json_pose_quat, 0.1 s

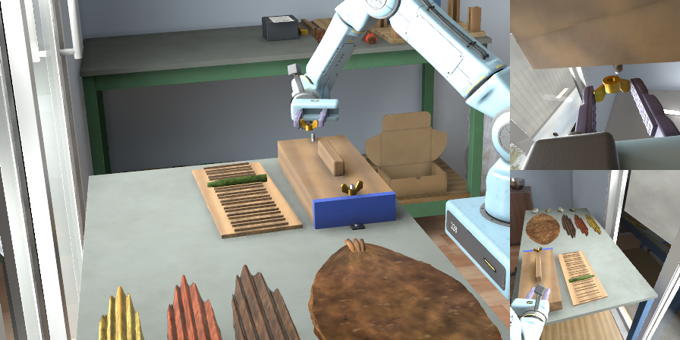R 466 -238 96, 34 94 -9, -94 34 0, 40. Camera 813 1495 627, -13 -93 -34, -99 16 -5
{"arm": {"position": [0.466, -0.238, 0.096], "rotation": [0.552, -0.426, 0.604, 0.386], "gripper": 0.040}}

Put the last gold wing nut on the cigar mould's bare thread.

{"arm": {"position": [0.458, -0.239, 0.090], "rotation": [0.549, -0.422, 0.610, 0.385], "gripper": 0.032}}
